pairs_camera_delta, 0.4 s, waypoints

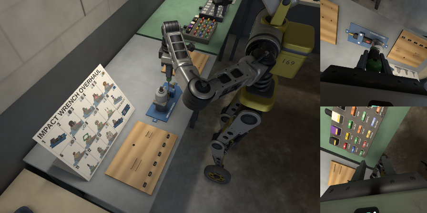R 380 -593 1381, 0 61 79, 97 -21 16, 46. L 41 -156 958, 0 62 78, -27 76 -60, 32. Base. Camera 911, 0 -62 -79

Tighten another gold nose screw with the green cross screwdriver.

R: position x=+0 y=+0 z=+0 | L: position x=+1 y=+8 z=+4 rotation rx=+0.0 ry=-7.1 rz=-9.7 grip=-32 | base forward=+0 left=+0 turn_left=+0.0
